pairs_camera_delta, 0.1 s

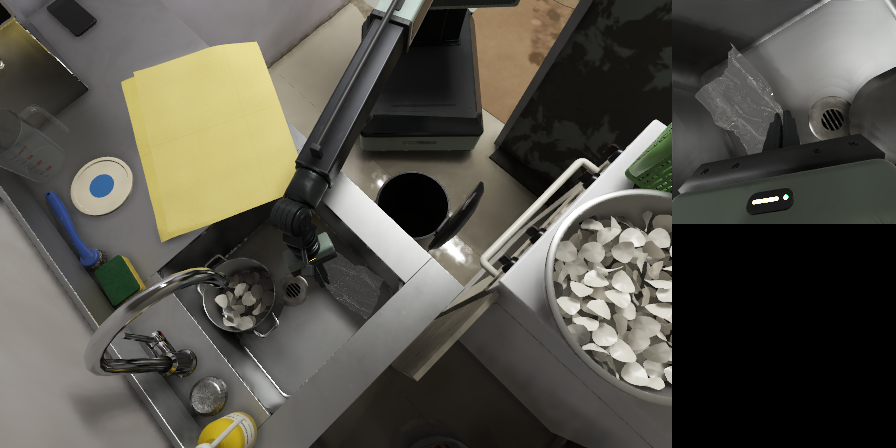R -32 141 1015, 23 60 76, -90 44 -7, 2. Camera 1643, -8 -30 -95

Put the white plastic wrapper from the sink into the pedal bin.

position x=-2 y=-7 z=-22 rotation rx=+0.1 ry=-0.1 rz=+0.0 grip=-1
